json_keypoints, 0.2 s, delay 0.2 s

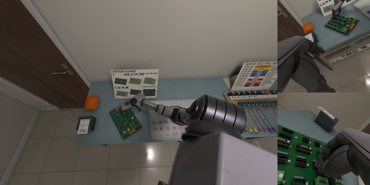R 438 -280 49, 14 19 -97, 77 60 23, 3, tips 14 38 124, 22 63 128, 5 49 123, -12 43 56, -28 41 51. L 346 279 370, -23 8 -97, -55 81 20, 96, tips 15 12 123, 26 -105 124, 5 -106 125, -16 -106 122, -40 -102 103. Base. Head -64 60. Camera 189 -60 936, 22 -45 -87, -90 -44 0
{"right": {"points": [420.9, -303.0, 165.1, 429.0, -286.7, 46.0, 446.7, -272.8, 51.3], "thumb": [13.8, 38.0, 124.1], "index": [21.8, 63.1, 127.6], "middle": [5.0, 49.3, 122.9], "ring": [-11.8, 42.6, 55.8], "little": [-27.8, 40.5, 50.8]}, "left": {"points": [374.1, 270.1, 486.1, 314.3, 326.6, 381.3, 377.9, 232.3, 358.4], "thumb": [15.1, 12.0, 123.1], "index": [25.9, -105.5, 124.4], "middle": [5.0, -106.2, 125.3], "ring": [-16.1, -106.3, 121.7], "little": [-39.7, -102.0, 103.2]}, "base": [0.0, 0.0, 0.000], "head": [-1.118, 1.049]}

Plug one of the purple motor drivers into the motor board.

{"right": {"points": [420.0, -302.4, 187.2, 421.4, -291.3, 66.0, 452.3, -267.1, 75.3], "thumb": [14.1, 30.0, 124.3], "index": [21.8, 66.5, 126.6], "middle": [5.0, 62.6, 124.7], "ring": [-11.7, 40.0, 62.6], "little": [-26.8, 37.9, 56.0]}, "left": {"points": [374.1, 270.2, 486.1, 314.3, 326.7, 381.2, 377.9, 232.4, 358.3], "thumb": [15.0, 12.0, 123.1]}, "base": [0.1, 0.0, 0.000]}
